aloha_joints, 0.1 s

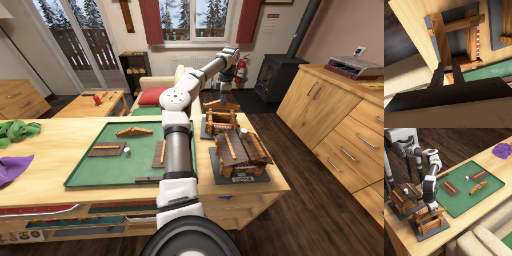R joints -13 107 90 54 76 101 53, 862 -174 169, -1 0 -100, -99 11 1, 20. Torso joints 531. Base. Camera 254 -2 530, 74 -1 -67, -2 -100 0
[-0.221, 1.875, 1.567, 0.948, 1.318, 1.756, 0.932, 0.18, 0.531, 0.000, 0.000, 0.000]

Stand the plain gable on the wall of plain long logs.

[-0.172, 1.847, 1.590, 0.883, 1.345, 1.732, 0.957, 0.10, 0.531, 0.000, 0.000, 0.000]
